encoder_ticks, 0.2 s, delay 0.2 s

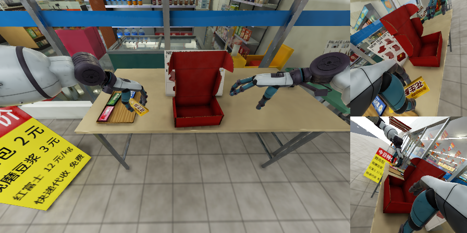R joints 93 78 -64 105 126 -52 -54, 670 -344 980, 12 28 -95, 40 87 30, 119, tips 21 -14 152, 30 129 154, 5 130 155. L joints 130 63 -106 119 80 -46 18, 670 194 939, -2 0 -100, -74 67 1, 45, tips 22 -25 153, 30 -90 155, 6 -91 154. Torso joints 396. Base. Head 0 48. Camera 228 0 1344, 67 0 -74, 0 -100 0
3107,2938,1324,3244,3487,1456,1429,119,21,-14,152,30,129,154,5,130,155,3531,2770,837,3405,2958,1521,2255,45,22,-25,153,30,-90,155,6,-91,154,396,0,0,2048,2048,2594

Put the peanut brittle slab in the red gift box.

3108,2939,1323,3243,3489,1456,1427,119,21,-14,152,30,130,154,5,130,155,3420,2663,969,3516,2673,1280,2777,31,22,-35,151,29,-83,153,6,-87,153,395,0,0,2048,2048,2593
